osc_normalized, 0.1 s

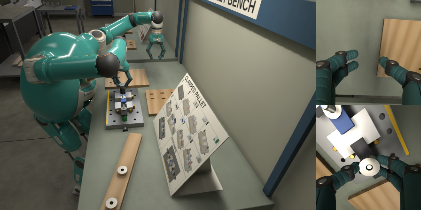R 307 70 96, 0 1 -100, -100 6 0, 26, tips 0 -22 145, 12 22 146, -12 21 146. L 418 345 176, -1 0 -100, -90 -44 1, 36, tips 0 28 146, 12 -26 146, -12 -26 147. Base. Camera 769 -869 663, -21 80 -56, 96 28 3

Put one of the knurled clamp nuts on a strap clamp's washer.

[0.000, -0.002, -0.001, -0.001, 0.003, -0.337, 0.82, 0.000, 0.000, 0.000, 0.000, 0.000, 0.000, 0.000, 0.000, 0.000, 0.000, 0.000, 0.000, 0.000, 0.000, 0.000, 0.42, 0.000, 0.000, 0.000, 0.000, 0.000, 0.000, 0.000, 0.000, 0.000, 0.000, 0.000, 0.000]
